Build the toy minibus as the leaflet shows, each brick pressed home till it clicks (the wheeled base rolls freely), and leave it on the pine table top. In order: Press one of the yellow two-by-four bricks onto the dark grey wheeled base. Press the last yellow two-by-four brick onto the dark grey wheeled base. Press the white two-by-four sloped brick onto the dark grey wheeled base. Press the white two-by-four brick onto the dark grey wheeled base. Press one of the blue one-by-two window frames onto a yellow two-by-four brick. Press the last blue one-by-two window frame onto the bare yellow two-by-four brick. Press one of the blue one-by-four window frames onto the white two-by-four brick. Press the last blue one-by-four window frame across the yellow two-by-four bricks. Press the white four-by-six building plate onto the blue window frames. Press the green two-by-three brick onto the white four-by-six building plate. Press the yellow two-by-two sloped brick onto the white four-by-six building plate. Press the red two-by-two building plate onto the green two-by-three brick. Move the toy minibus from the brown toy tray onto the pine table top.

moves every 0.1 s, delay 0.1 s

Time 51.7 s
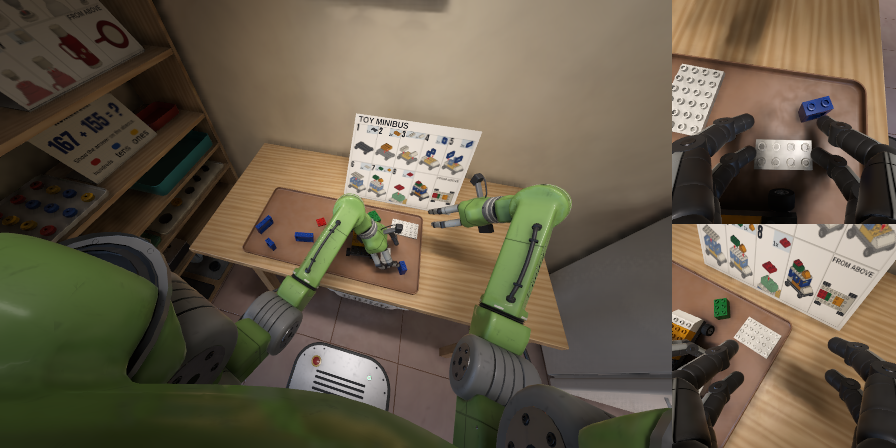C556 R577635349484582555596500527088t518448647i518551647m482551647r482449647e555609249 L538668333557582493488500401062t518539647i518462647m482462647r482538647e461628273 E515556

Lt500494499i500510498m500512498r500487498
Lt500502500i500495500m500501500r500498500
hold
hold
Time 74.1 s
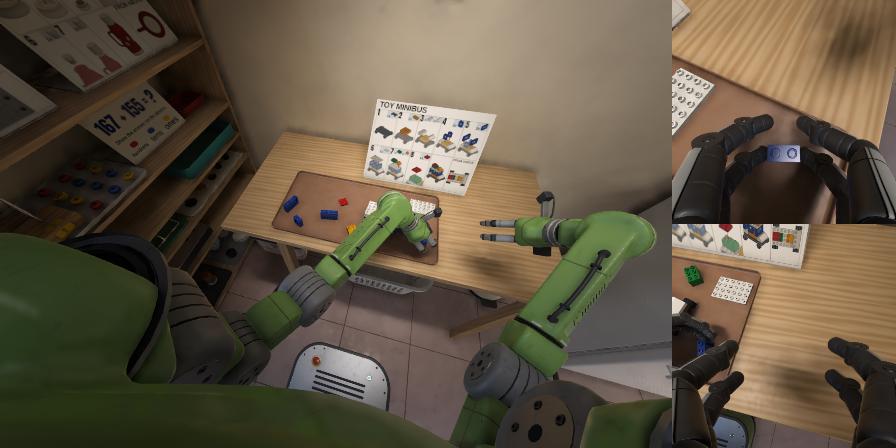C556 R611635334501582557600500499088t518448647i518551647m482551647r482449647e560609246 L570667347562578511517500401023t518520646i518481646m482478647r482523647e478623285 E515556

L484488509500489500500
L479483512500484500500m500504500r500496500
L475480514500481500500m500504499
L475477514500481500500r500495499
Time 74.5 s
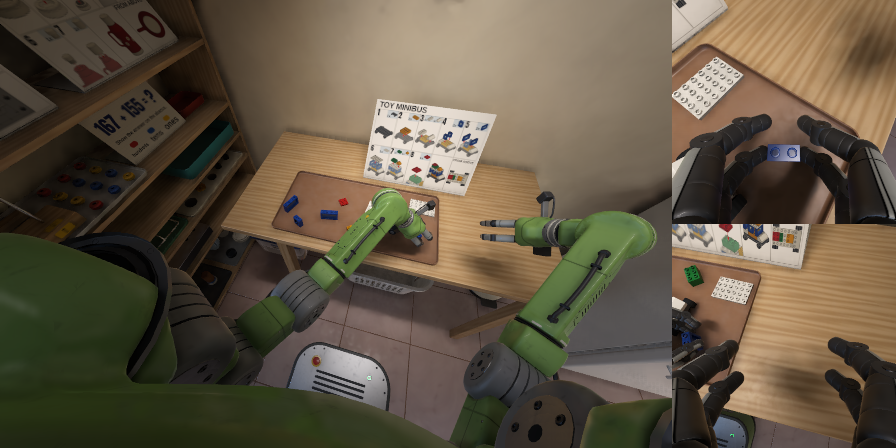C556 R611635334501582557600500499088t518448647i518551647m482551647r482449647e560609246 L564662352559578521534500406024t518520646i518480646m482478648r482522648e475623283 E515556

L475476515500481500500m500505498
L475476515500481500500
L474478515500481500500r500494498
L475481514500481500500m500505499
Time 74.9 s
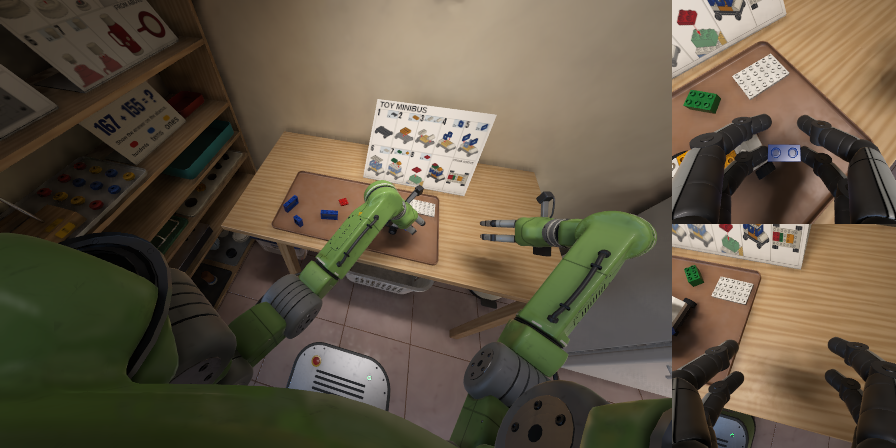C556 R611635334501582557600500499088t518448647i518551647m482551647r482449647e560609246 L553652358552578536558499418024t518520646i518480646m482478647r482522648e471622280 E515556

L475486514500481501500
L475490514500481501500m500506499r500494498
L474497514500481501500m500507498
L475501514501481500500r500494498
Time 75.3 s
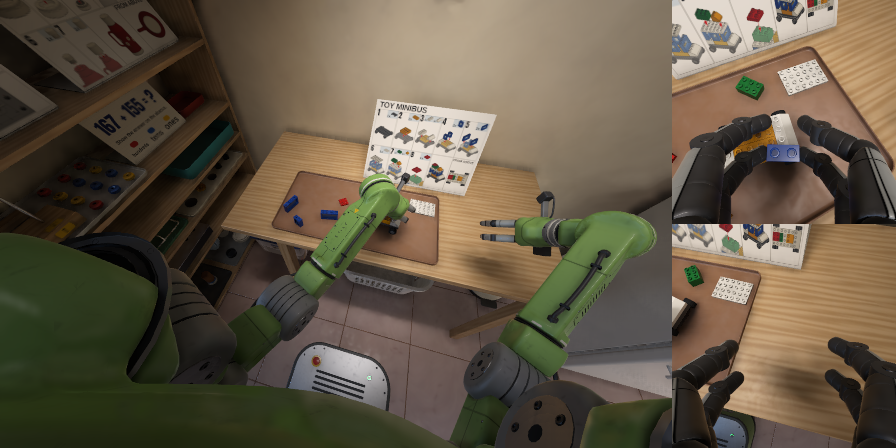C556 R611635334501582557600500499088t518448647i518551647m482551647r482449647e560609246 L543647365540578548577500437024t518520646i518480646m482478647r482522647e469620279 E515556

L477505513501482500500
L480507510500485500500m500507498
L485507507500489500500m500508498r500493498
L490506504500493500500r500493497
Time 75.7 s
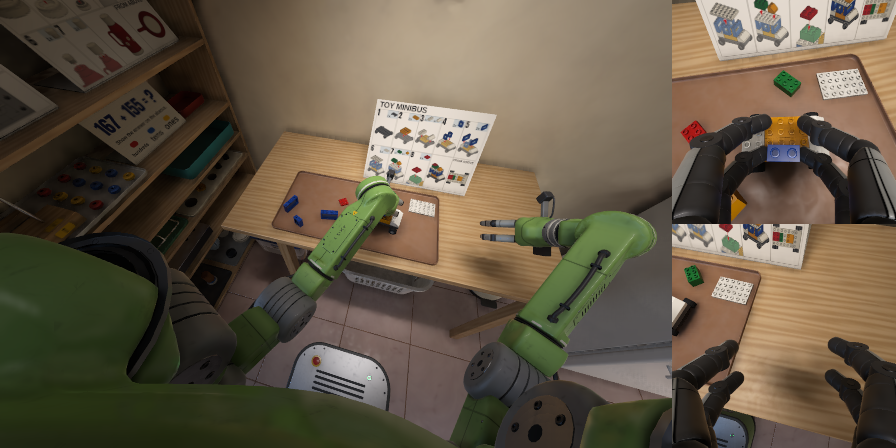C556 R611635334501582557600500499088t518448647i518551647m482551647r482449647e560609246 L534650370528578556590499456024t518520646i518480646m482478647r482522647e468621278 E515556

hold
L498500500r500492497
Lm500509497r500492498
hold
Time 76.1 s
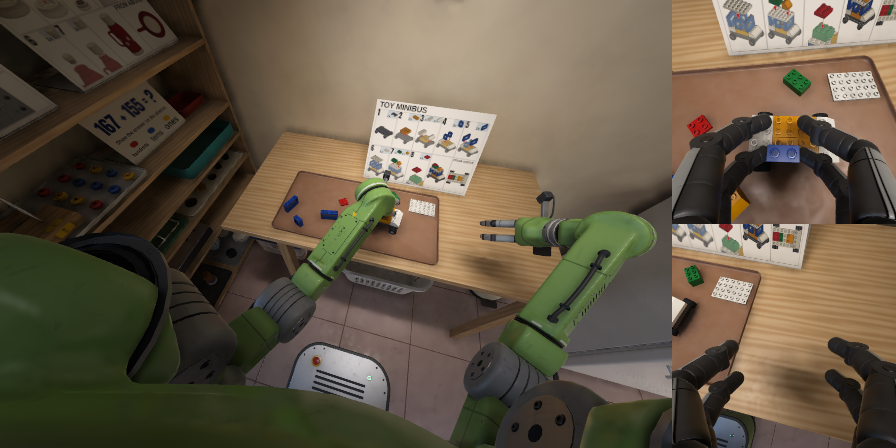C556 R611635334501582557600500499088t518448647i518551647m482551647r482449647e560609246 L532651371525578557592499460024t518520646i518480646m482478647r482522646e468621278 E515556

hold
L500501499500499500500r500491498
L500503498500498501500m500509497
L500504498
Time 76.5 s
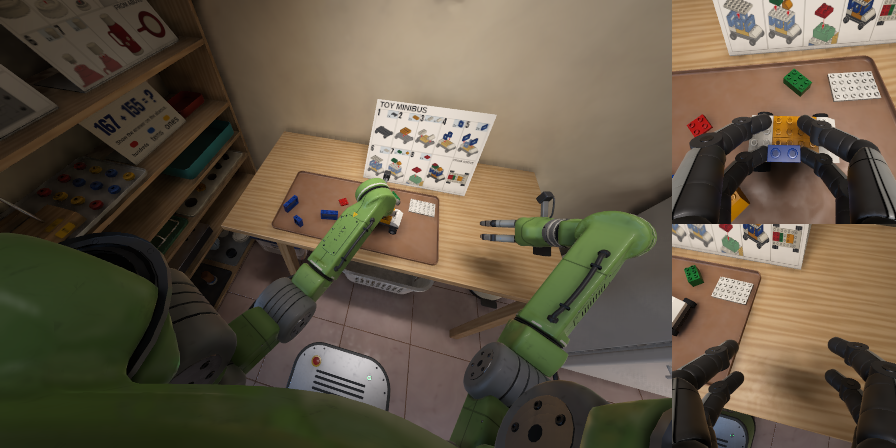C556 R611635334501582557600500499088t518448647i518551647m482551647r482449647e560609246 L532651371525578558592500461024t518520646i518480646m482479647r482522647e468621278 E515556

L499503499
L498503500r500490497
L498503500
L499504499m500510497r500489497
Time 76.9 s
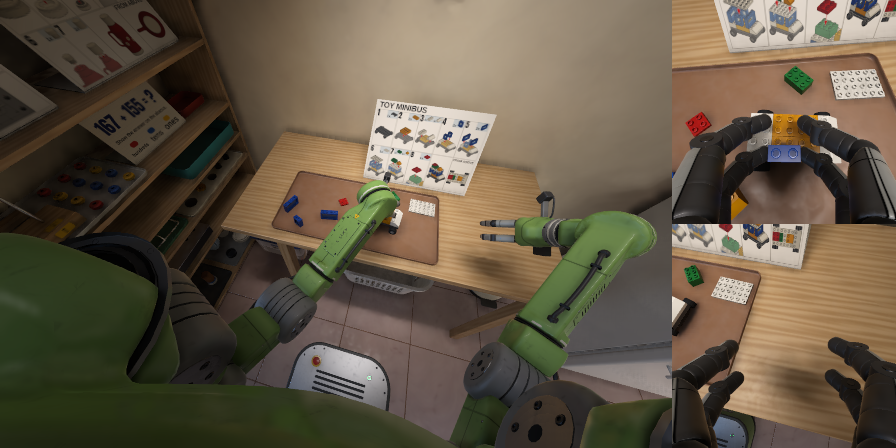C556 R611635334501582557600500499088t518448647i518551647m482551647r482449647e560609246 L532653371524578558592500462024t518520646i518480646m482479646r482522647e468621278 E515556

L499505499
L499506499
L498507499r500489497
L499507499m500510498r500488497
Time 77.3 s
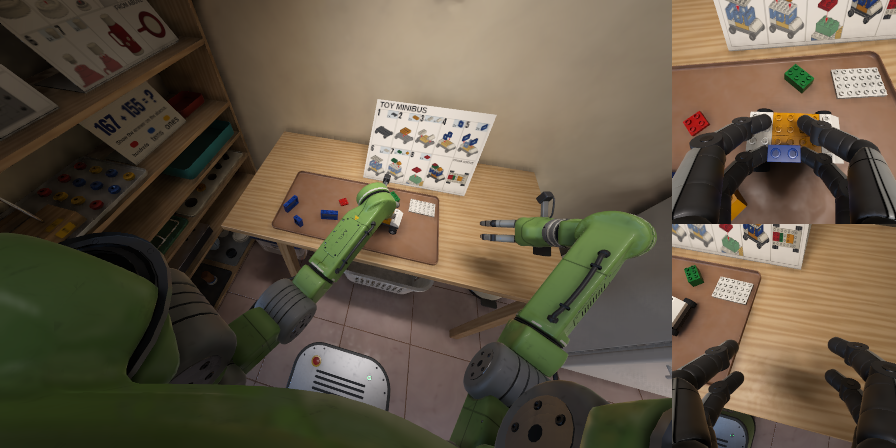C556 R611635334501582557600500499088t518448647i518551647m482551647r482449647e560609246 L532655371524578558592500462024t518520646i518480646m482479646r482522647e468622278 E515556

R499499500 L499506499
L499506499
hold
Lm500511497
Lm500512497
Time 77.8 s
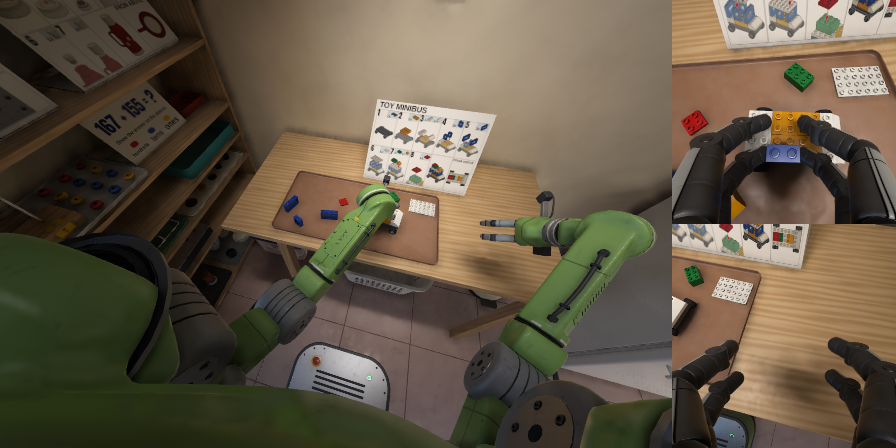C556 R611635335501582557600500499088t518448647i518551647m482551647r482449647e560609246 L532655371524578558592500462024t518520646i518480646m482478647r482521646e468622278 E515556

Lt500503500i500497500m500509497r500491498
L499501499t500509500i500491500m500502498r500498499
L499499500t500514500i500486500m500495498r500506499
Lt500512500i500487500m500491499r500510499
Lm500490500r500511500
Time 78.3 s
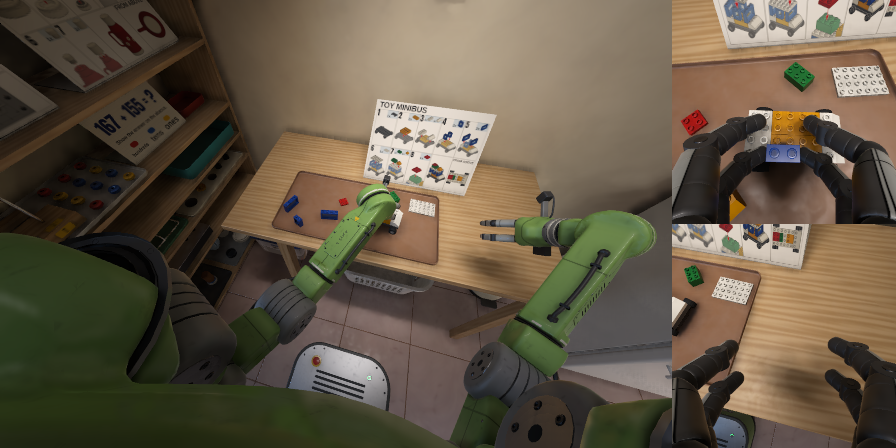C556 R611635335501582557600500499088t518448647i518551647m482551647r482449647e560609246 L532655371524578558592500462041t518529647i518472647m482477646r482522646e468622278 E515556

Lm500491501r500510501
Lm500494501
Lm500496501
L499499499
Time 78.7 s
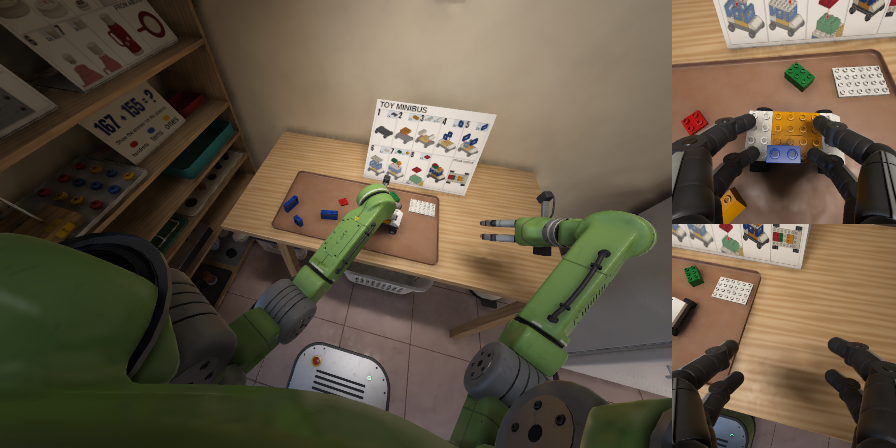C556 R611635334501582557600500499088t518448647i518551647m482551647r482449647e560609246 L532655371524578558592500462055t518535647i518464647m482466646r482534647e468622278 E515556

Lr500501500
hold
L499498499
L499493499
L499487499t500497500i500503500m500503500r500497500
L497479500t500495500i500505500m500505500r500495500
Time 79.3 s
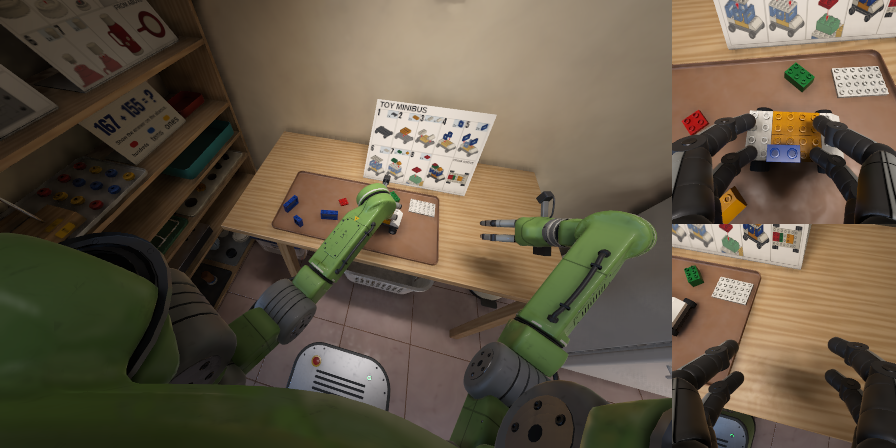C556 R611635334501582557600500499088t518448647i518551647m482551647r482449647e560609246 L532654371524578558592500462056t518535647i518464647m482464647r482536647e468622278 E515556

L492474500500501500500
L479475500499503500500t500493499i500510498m500511498r500489498
L465481499498504500500t500499500i500502500m500502500r500498500
L455490499498506501500m500499500
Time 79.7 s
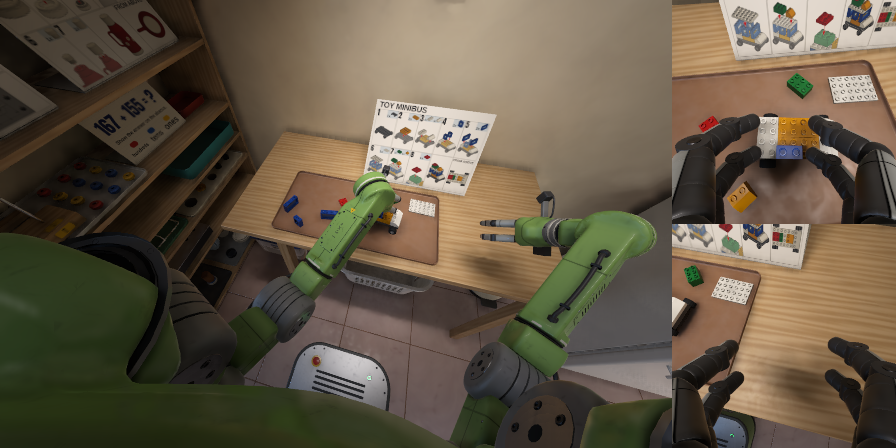C556 R611635334501582557600500499088t518448647i518551647m482551647r482449647e560609246 L529645371525578557592500460044t518530646i518470646m482470646r482530646e467619278 E515556

L450496500498507501500i500497501
L449500500497507502500r500502500e482503492
L450500501497506502500e485502494
L451500505497506502500e487500500
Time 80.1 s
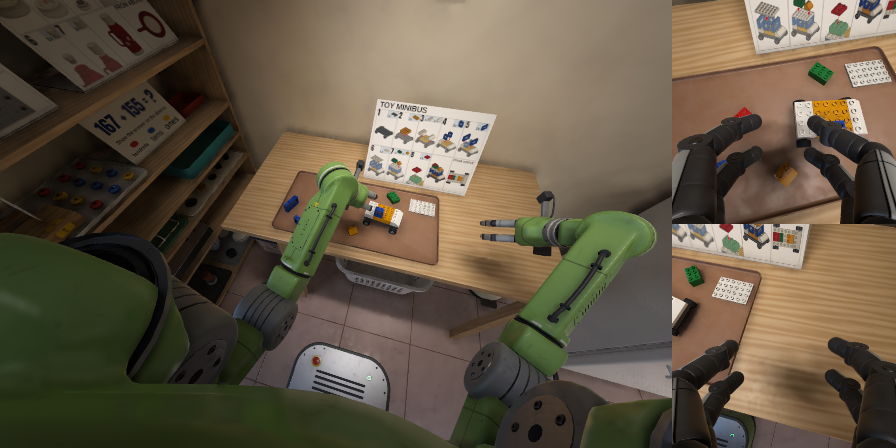C556 R611634334501582557600500499088t518448647i518551647m482551647r482449647e560609246 L510643371529580552588500452044t518530647i518470647m482470646r482530647e459620274 E515556

L451500508497506502500e489499505
L450500507497507502500
L449502504498507502500
L449508500498507502500
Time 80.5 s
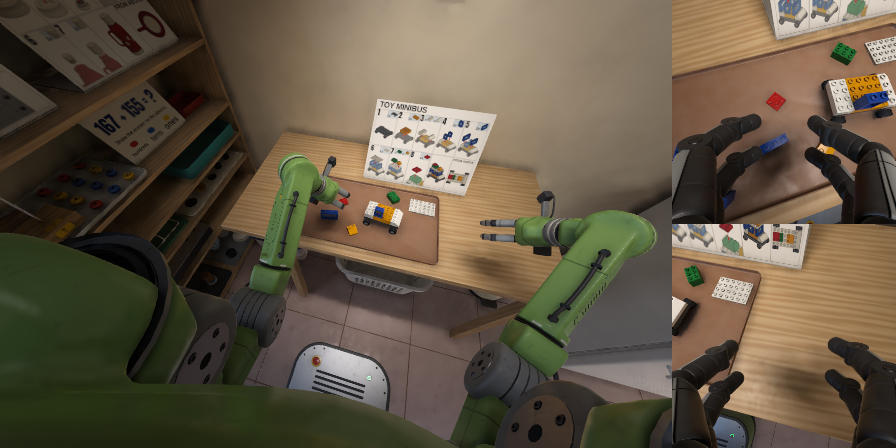C556 R611634334501582557600500499088t518448647i518551647m482551647r482449647e560609246 L490643373532583546583500444045t518530647i518470647m482470646r482530646e454619275 E515556

L449515496498506502500
L454522493498506502500
L460526492498505502500
L472524494
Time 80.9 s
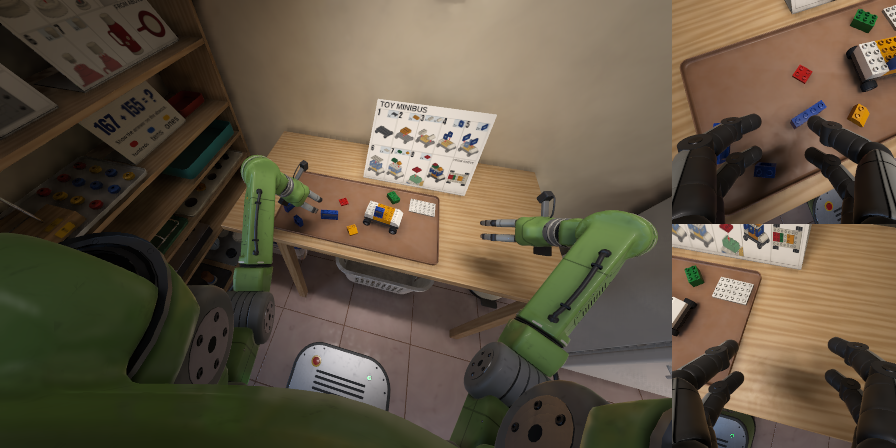C556 R611634334501582557600500499088t518448647i518551647m482551647r482449647e560609246 L470648372534585541577500436045t518530647i518470647m482470646r482530646e449620274 E515556

L482518497499502501500
L492509498
hold
hold
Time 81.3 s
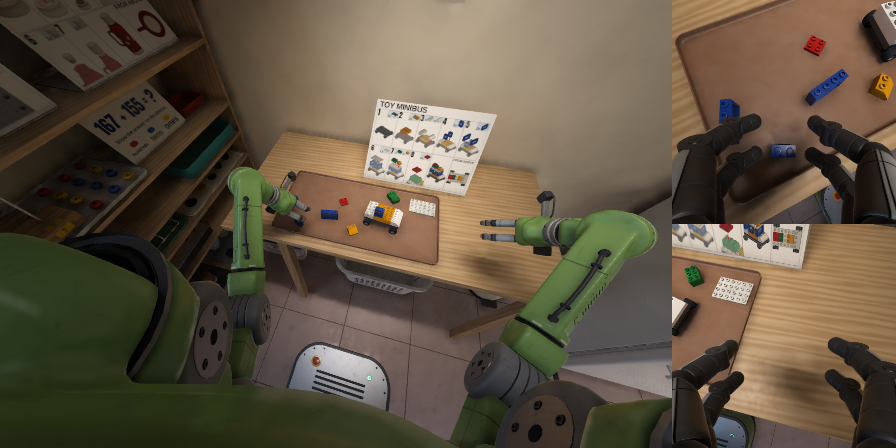C556 R611634334501582557600500499088t518448647i518551647m482551647r482449647e560609246 L461656371535586538574499433045t518530647i518470647m482470646r482530646e448622273 E515556

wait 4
L500500499
hold
hold
L500499499
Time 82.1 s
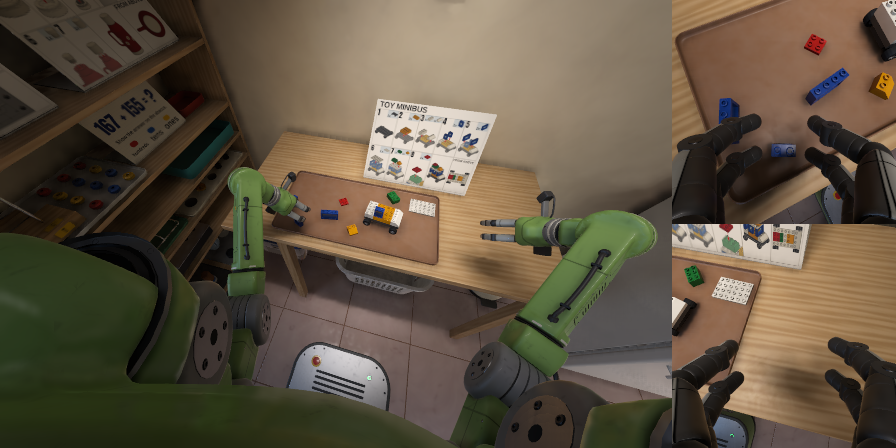C556 R611634334501582557600500499088t518448647i518551647m482551647r482449647e560609246 L461656371534586538574500433045t518530647i518470647m482470646r482530646e448622273 E515556

hold
L500502499
L500507499
L500512499
L500516500
L499517500
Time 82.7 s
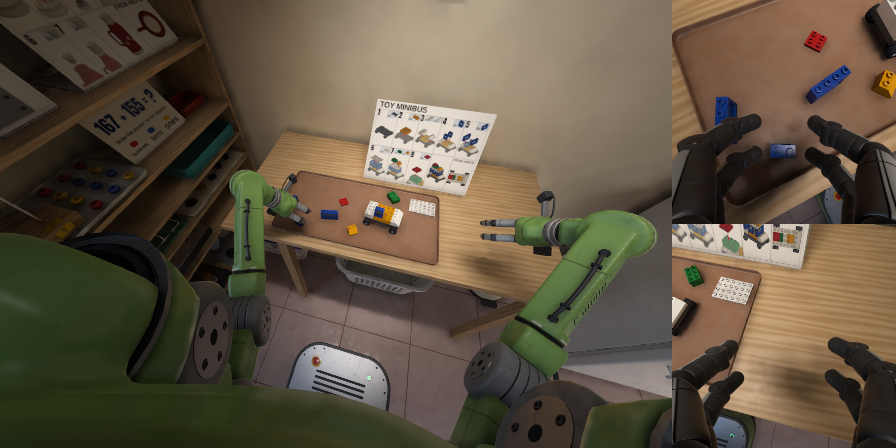C556 R611634334501582557600500499088t518448647i518551647m482551647r482449647e560609246 L462659371535586538574500433045t518530647i518470647m482470646r482530646e448623272 E515556

L499517499t500497500i500503500m500502500r500498500
L499514498t500495500i500505500m500508500r500492500
L500510498t500495500i500505500m500510500r500490500
L500504499t500495500i500505500m500505500r500495500
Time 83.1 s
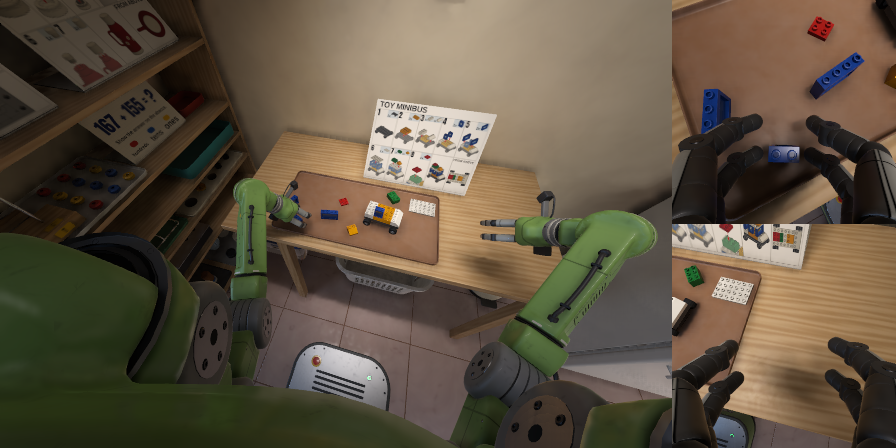C556 R611634334501582557600500499088t518448647i518551647m482551647r482449647e560609246 L462666371535586538574500433040t518528647i518472647m482472646r482528646e448625271 E515556

Lt500495500i500505500m500504500r500496500
Lt500499500i500501500m500501500r500499500
Lt500495498i500509497m500510497r500490497
Lt500488495i500518493m500521492r500479492
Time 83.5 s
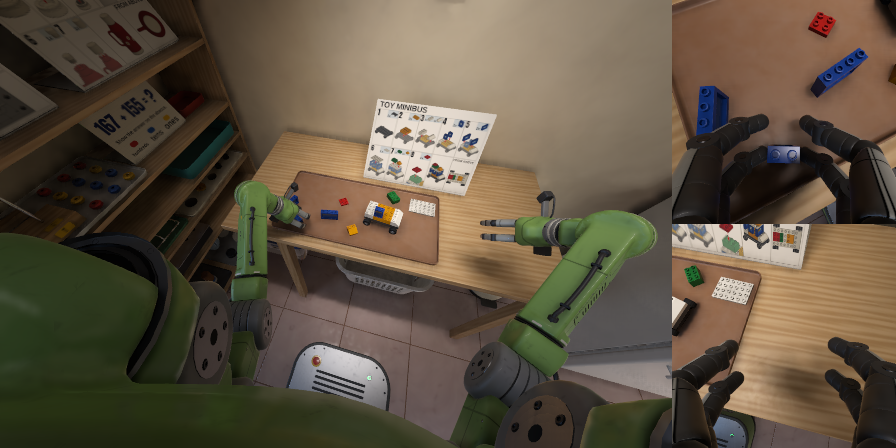C556 R611634334501582557600500499088t518448647i518551647m482551647r482449647e560609246 L462667371534586538574500433029t518522647i518477647m482477647r482523647e448626271 E515556

Lt500484494i500524490m500527489r500473489
Lt500489496i500516494m500525490r500475490
Lt500509505i500487506m500501501r500499501
L501499499500499500500
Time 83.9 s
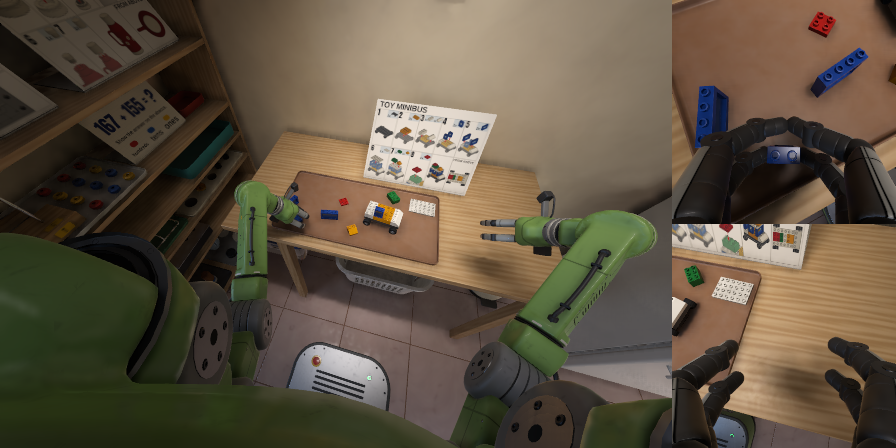C556 R611634334501582557600500499088t518448647i518551647m482551647r482449647e560609246 L462667371534586538574500433000t518509641i518497639m482479646r482521646e448626271 E515556

L506494500i500485506
L514487502500498500500
L527477504501497500500t500501500
L537470505500495500500m500503499r500497499
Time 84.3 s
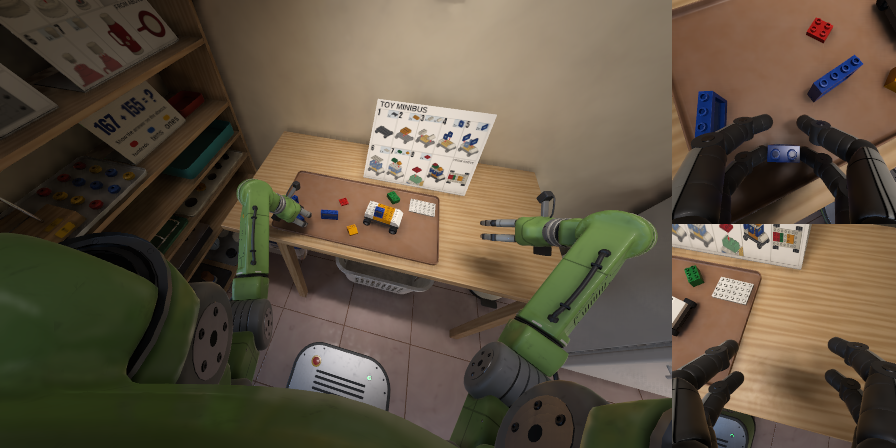C556 R611634334501582557600500499088t518448647i518551647m482551647r482449647e560609246 L464665371534586538576500434024t518520647i518480647m482477647r482523647e448625271 E515556

L543464505500495500500m500504499r500496499
L544461506500495500500
L544465506500495500500m500504499r500496499e513488516
L544469506500495499500m500505499r500495499e514489517
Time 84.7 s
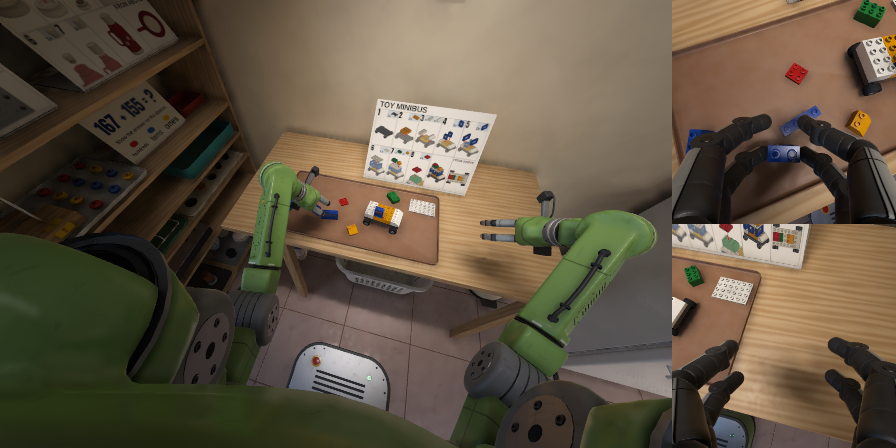C556 R611634334501582557600500498088t518448647i518551647m482551647r482449647e560609246 L481651374530586541580500440025t518520647i518480647m482478647r482522647e452620275 E515556

L544479505500495499500e516492516
L544487506500495500500m500505498r500495498
L543496506500495500500m500506498
L543498506501495499500r500494498
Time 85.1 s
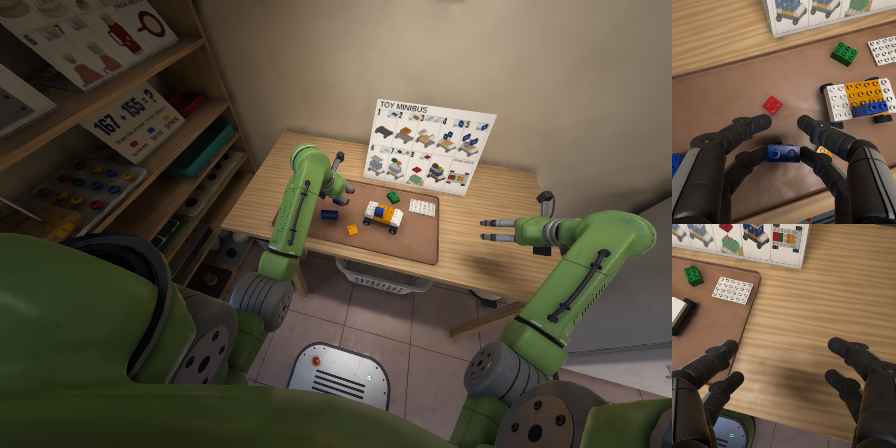C556 R611634334501582557600500498088t518448647i518551647m482551647r482449647e560609246 L499642377527586543584500446025t518520647i518480647m482478647r482522647e458616282 E515556

L543499505501495499500
L543499505501495500500m500506498
L544499505500495500500r500493498
L543499506500495499500m500507498
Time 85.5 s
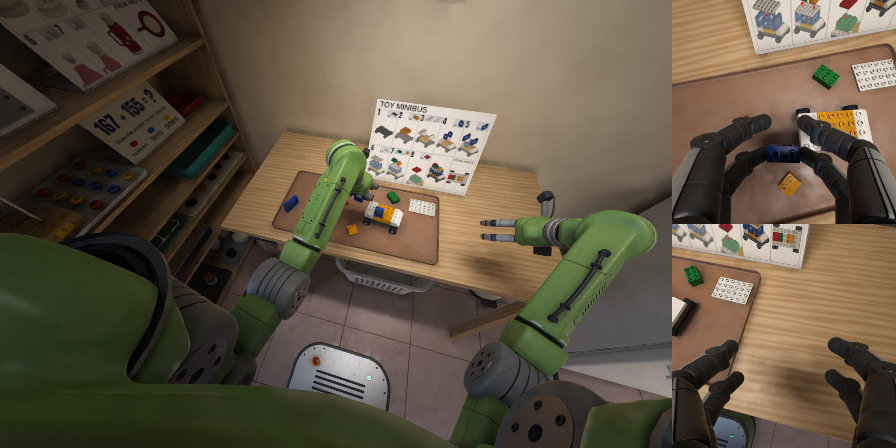C556 R611634334501582557600500498088t518448647i518551647m482551647r482449647e560609246 L517642379524586545588500453025t518520647i518480647m482478647r482522647e467613287 E515556

L539499505501495499500
L533499504501496500500
L523499503501497500500r500492498
L513499502m500508498
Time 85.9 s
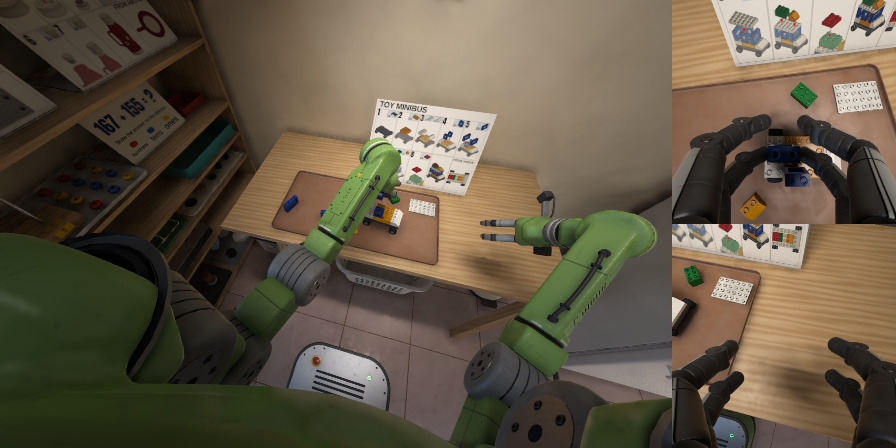C556 R611635334501582557600500498088t518448647i518551647m482551647r482449647e560609246 L533642382520586547591501459025t518520647i518480647m482478647r482522647e476609292 E515556

L505500500
L501500499500500499500r500491498
L499499499
hold
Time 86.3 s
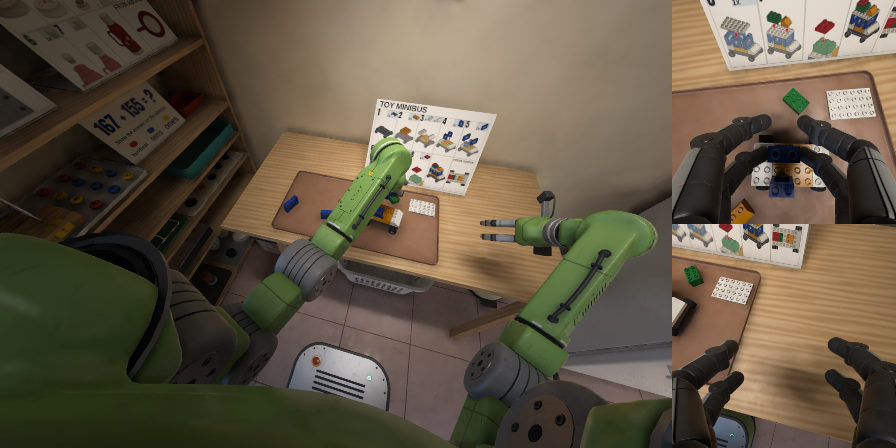C556 R611634334501582557600500499088t518448647i518551647m482551647r482449647e560609246 L537642382520586547592500461025t518520647i518480647m482478647r482522647e479608294 E515556

Lm500509498
hold
L498500499r500491497
hold
Lm500510497r500490497
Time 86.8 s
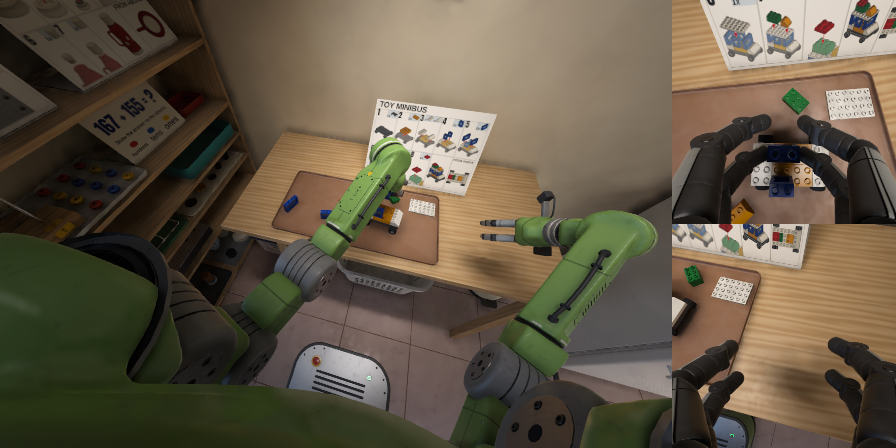C556 R611634334501582557600500499088t518448647i518551647m482551647r482449647e560609246 L537642382520586547592500460025t518520647i518480647m482478647r482521647e479608294 E515556

L498499500
hold
hold
Lm500511497r500490497
L499503499
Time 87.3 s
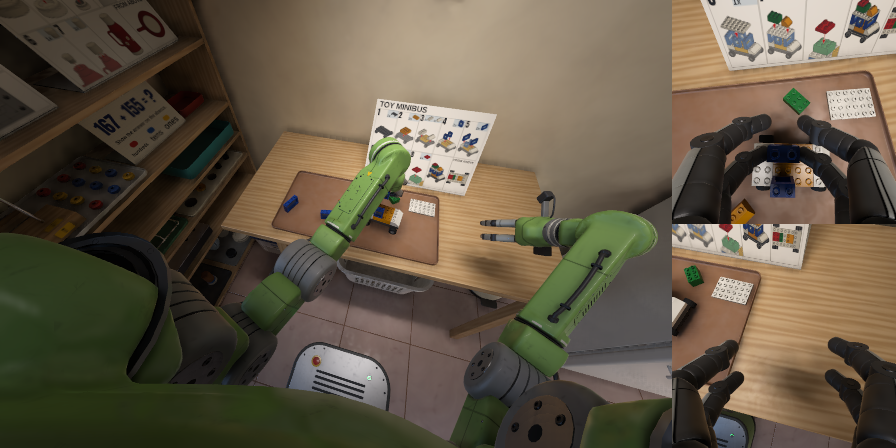C556 R611634334501582557600500499088t518448647i518551647m482551647r482449647e560609246 L537642382520586547592500460025t518520647i518480647m482478647r482521647e479608294 E515556

L499509498500499500500
L499516498
L499519498m500512497r500489497
L499517499m500512496
